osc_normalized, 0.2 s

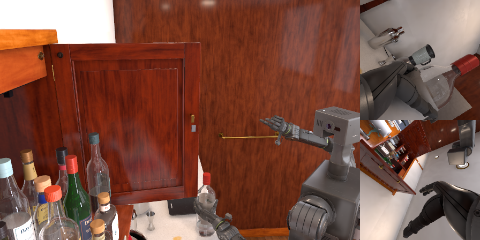R 412 -154 1482, 78 49 40, -61 74 28, 81, tips 13 -11 103, 20 89 104, 5 90 105, -9 34 56, -18 32 51. L 567 79 1094, 62 -72 31, -76 -65 0, 81, tips 13 14 102, 18 -88 104, 4 -87 106, -10 -87 103, -24 -95 80. Camera -124 1041 1888, 63 -71 -31, -75 -67 0

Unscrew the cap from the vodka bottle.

[0.115, 0.069, -0.049, 0.213, 0.399, 0.155, -1.00, 0.000, 0.000, 0.000, 0.000, 0.000, 0.000, 0.000, 0.000, 0.000, 0.000, 0.000, 0.000, 0.000, 0.000, 0.000, 0.000, 0.000, 0.000, 0.000, 0.000, 0.000, -0.83, 0.000, 0.000, 0.000, 0.000, 0.000, 0.000, 0.000, 0.000, 0.000, 0.000, 0.000, 0.000, 0.000, 0.000, 0.000]
